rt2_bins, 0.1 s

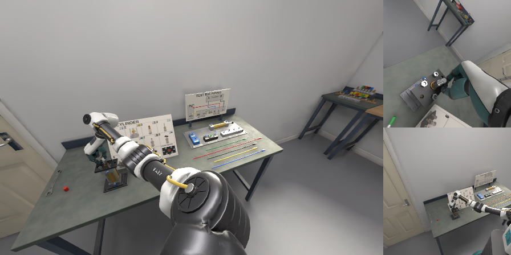R 591 -394 1039, 0 0 -100, 54 84 0, 2, tips 14 35 125, 16 58 126, 7 45 70, -10 41 63, -22 41 56. Base. Head -74 35. Camera 17 -90 1564, 22 -79 -57, -96 -27 0

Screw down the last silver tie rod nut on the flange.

0 128 128 128 128 128 128 236 128 127 128 128 129 128 128 128 128 128 128 128 128 128 128 128 128 128 128 128
